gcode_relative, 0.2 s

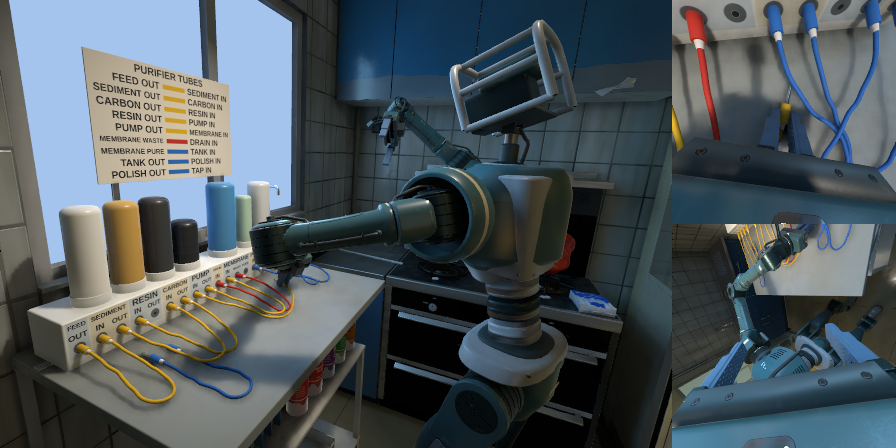R 451 -70 438, -32 65 -69, 35 -60 -72, 110. L 557 249 17, 50 2 -86, 4 -100 0, 12. Base. Camera -293 778 431, 74 -64 -22, -65 -76 4

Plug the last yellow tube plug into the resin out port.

T2 G91 G1 X-0.1 Y-0.8 Z0.6 A0.1 B0.0 C7.9 S0.0
